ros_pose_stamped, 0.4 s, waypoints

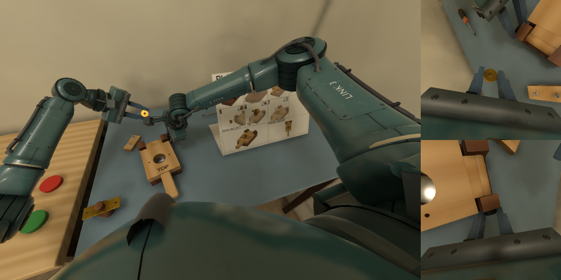R 532 9 44, 37 27 -89, 89 17 42, 25. L 608 88 128, 26 -68 -68, -38 58 -72, 27. Base. Head -18 48. Camera 104 -24 466, 64 -21 -74, -31 -95 0
right_pose: {position: {x: 0.5315, y: 0.0092, z: 0.0444}, orientation: {x: 0.602, y: 0.763, z: 0.225, w: 0.065}}
right_gripper: {position: 0.0249}
left_pose: {position: {x: 0.6084, y: 0.0877, z: 0.1279}, orientation: {x: -0.231, y: 0.888, z: -0.395, w: 0.043}}
left_gripper: {position: 0.0270}
base: {forward: 0.0000, left: 0.0000, turn_left: 0.000}
head: {pan: -0.314, tilt: 0.839}

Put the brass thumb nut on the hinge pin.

right_pose: {position: {x: 0.5318, y: 0.0092, z: 0.0444}, orientation: {x: 0.603, y: 0.763, z: 0.226, w: 0.065}}
right_gripper: {position: 0.0210}
left_pose: {position: {x: 0.5748, y: 0.1199, z: 0.1201}, orientation: {x: 0.028, y: 0.924, z: -0.370, w: 0.090}}
left_gripper: {position: 0.0191}
base: {forward: -0.0002, left: -0.0002, turn_left: 0.000}
head: {pan: -0.312, tilt: 0.838}
